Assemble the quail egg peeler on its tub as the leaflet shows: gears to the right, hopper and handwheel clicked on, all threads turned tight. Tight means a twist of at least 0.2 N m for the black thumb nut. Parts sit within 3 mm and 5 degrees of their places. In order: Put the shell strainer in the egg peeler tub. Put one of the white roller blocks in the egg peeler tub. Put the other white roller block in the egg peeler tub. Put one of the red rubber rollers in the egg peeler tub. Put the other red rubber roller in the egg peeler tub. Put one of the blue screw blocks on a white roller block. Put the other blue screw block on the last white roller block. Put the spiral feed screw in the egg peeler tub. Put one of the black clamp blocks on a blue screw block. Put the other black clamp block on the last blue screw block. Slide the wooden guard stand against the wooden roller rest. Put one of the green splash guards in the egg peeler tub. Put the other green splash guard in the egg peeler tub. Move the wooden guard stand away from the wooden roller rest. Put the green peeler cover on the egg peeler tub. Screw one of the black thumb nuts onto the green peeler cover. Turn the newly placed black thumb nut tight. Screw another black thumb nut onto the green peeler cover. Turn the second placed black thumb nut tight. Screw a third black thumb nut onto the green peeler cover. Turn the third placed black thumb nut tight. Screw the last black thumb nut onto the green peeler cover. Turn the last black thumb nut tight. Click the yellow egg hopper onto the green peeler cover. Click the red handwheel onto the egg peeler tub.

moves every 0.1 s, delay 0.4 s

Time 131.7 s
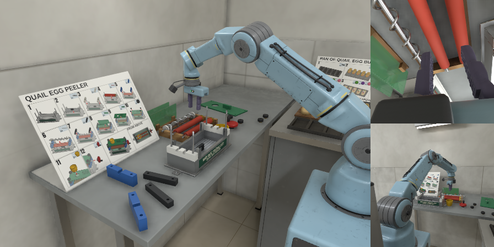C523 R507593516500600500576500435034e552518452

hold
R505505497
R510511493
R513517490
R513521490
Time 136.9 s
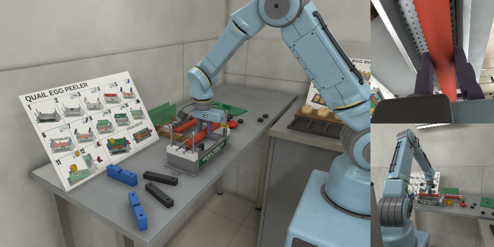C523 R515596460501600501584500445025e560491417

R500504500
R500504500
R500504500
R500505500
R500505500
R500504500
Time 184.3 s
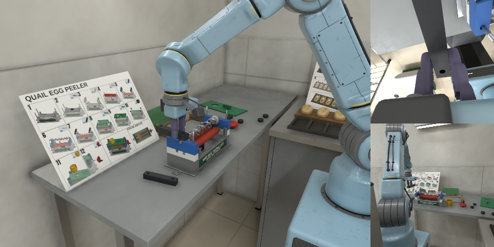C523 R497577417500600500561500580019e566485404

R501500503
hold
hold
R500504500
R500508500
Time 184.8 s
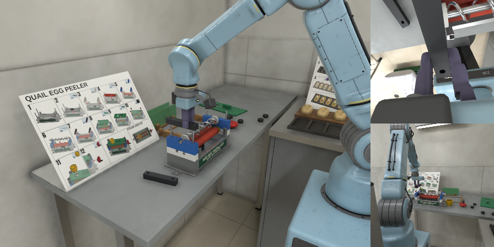C523 R503577430500600500556500583019e570483410

R500510500
R500508500
R501504500
hold
R500500500
hold
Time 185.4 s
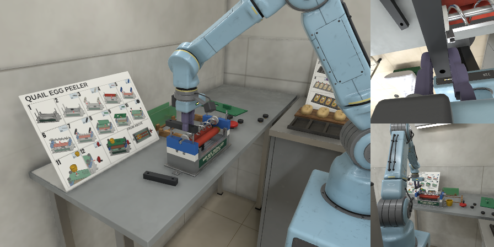C523 R503580430500600500556500583019e569484410

R500501499
R500506499
R500512500
R499515500
R500515500
R500512500
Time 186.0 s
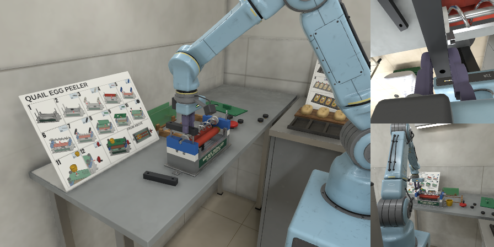C523 R503581430500600500556500583019e568484410

R500508500
hold
hold
R500502500500500500510
R500502500500500500508
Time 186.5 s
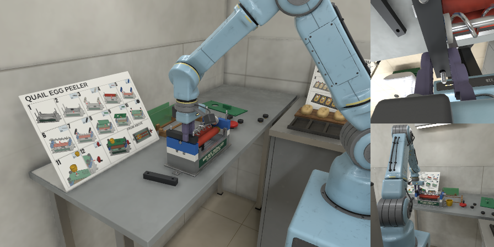C523 R503588430500600500556500583019e565486411

R500501500
hold
hold
hold
R499492499
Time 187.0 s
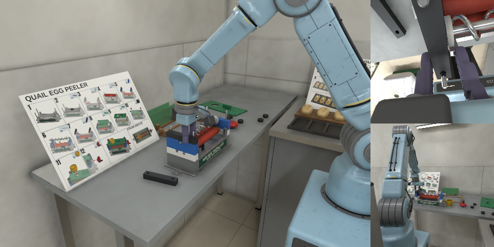C523 R503589430500600500556500583027e564487412

R498485497
R496482492500499500500
R492483486500498500500
R485490474500495500500
R480500463500493500500
R477514459500492500500
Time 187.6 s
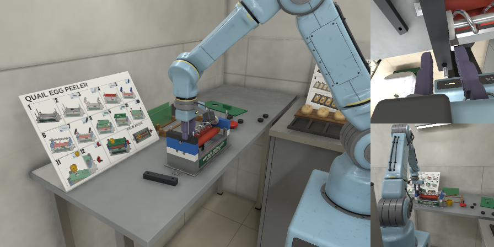C523 R502585429500600500556500583027e566486411

R479526461500492500503
R483536469500492500500
R488538479500493500500
R492532487499495500500
R495521492499497500503
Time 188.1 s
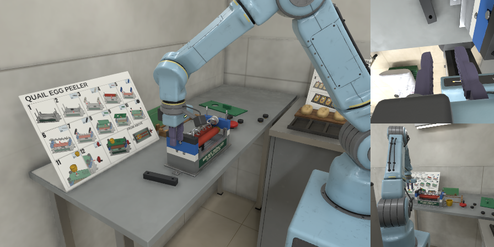C523 R493585412500600500546500589027e562487405

R498510496500498501503
hold
hold
hold
hold
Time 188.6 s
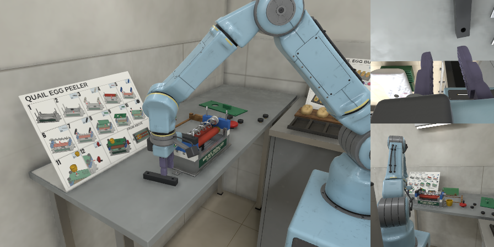C523 R488601403500600500537500593030e551496402

hold
R500505507
R499512515
R499518521
R498520522
R499521517
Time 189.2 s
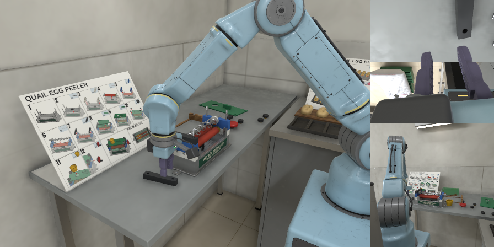C523 R488601403500600500536500593030e551496402

R499520510
R500517504
R500513502
R500508502
R501503502
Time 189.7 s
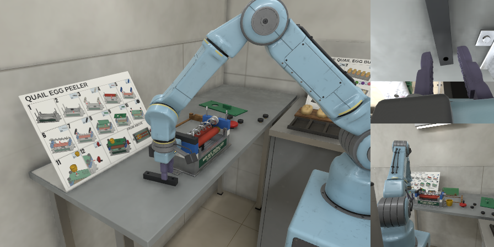C523 R487611413500600500536500593030e546501407

R501500501
hold
R500500500500500499470
hold
R500500500500500500500
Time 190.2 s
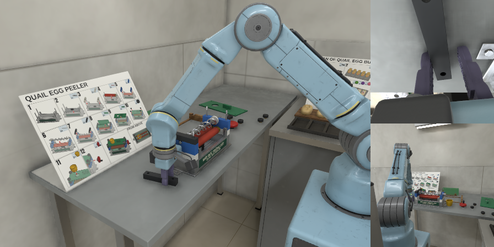C523 R488616414500600500536500593030e543505409

hold
hold
hold
hold
hold
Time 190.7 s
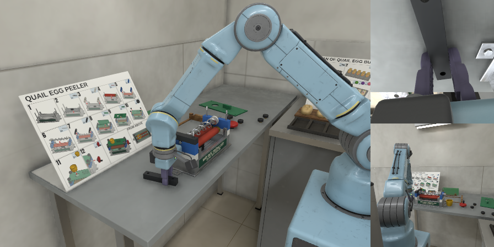C523 R488616414500600500536500593019e543505409

R500490500
R500479500
R500470500
R500465500500501500500
R500457500500502500500
R501450500500503500500
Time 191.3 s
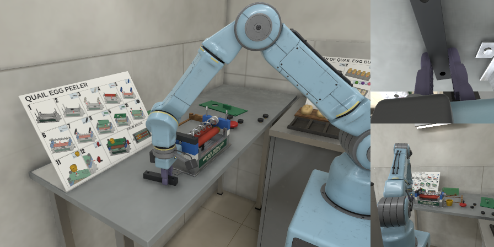C523 R488615414500600500537500593019e544504409

R503448503500503500500
R506449508500503500500
R514457519500503499500
R521469529500503499500
R527483537500504500500
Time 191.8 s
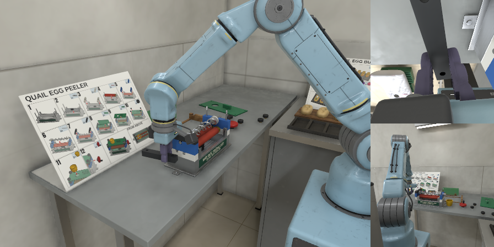C523 R488594414500600500539500592019e554494407

R531493541500503500500
R532498543500503500500
R532500544500503500500
R533500543500503500500
R532500543500503500500
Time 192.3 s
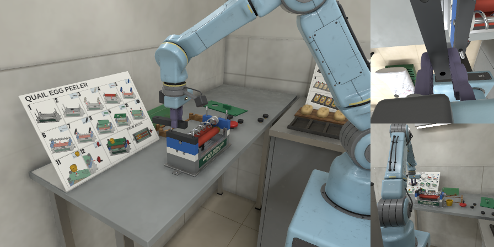C523 R496573426500600500545500589019e568485410

R533500544500503499500
R532500543500503499500
R532500543500503500500
R531500542500503500500
R528501537
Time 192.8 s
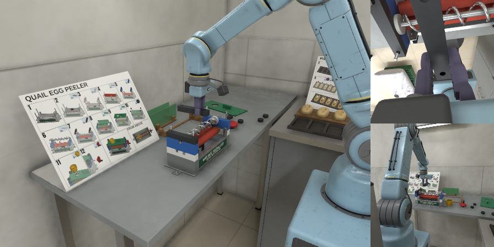C523 R514573450500600500550500587019e577481417

R522503529501502500500
R513508518501502500500
R506511508
R502508503
hold
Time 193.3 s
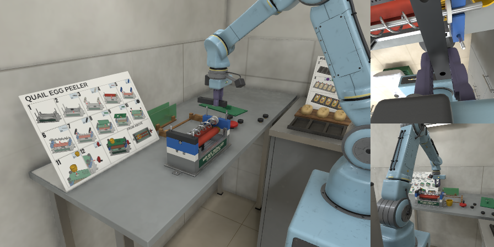C523 R530573473500600499554501584019e583481425

hold
hold
R500505500
R500510500
R500511501
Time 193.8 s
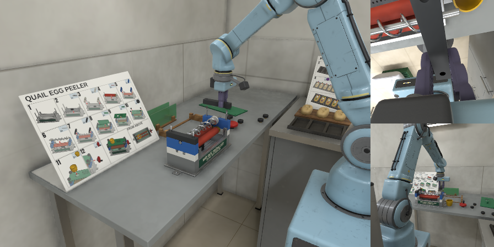C523 R534577478500600500555500583019e583482428

R500508501
R500504500
hold
hold
R500507500
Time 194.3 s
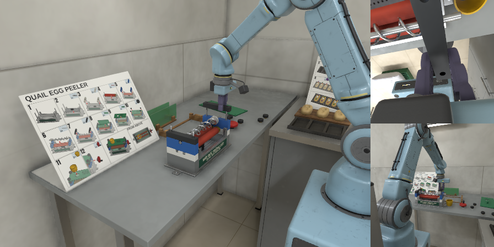C523 R534580478500600500555500583019e581483429

R500513500
R500516499
R500515499
R500512499
R500508499
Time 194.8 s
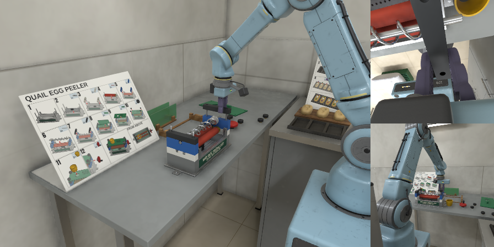C523 R534583478500600500555500583019e580483430

hold
hold
R500500500
hold
hold
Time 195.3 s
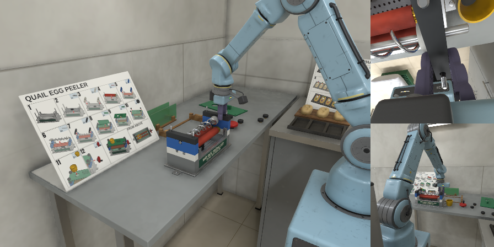C523 R534589478500600500556500583019e578485433

hold
R500500500500500500510
R500500500500500500508
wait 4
R499493499
R498485498
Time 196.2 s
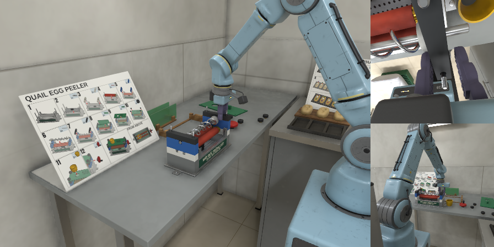C523 R534589478500600500556500583027e578485433

R494479504500500501500
R488477513501500502500
R479478525502500503500
R472482534502500503503
R467487540502499504500
R465490543503499505500
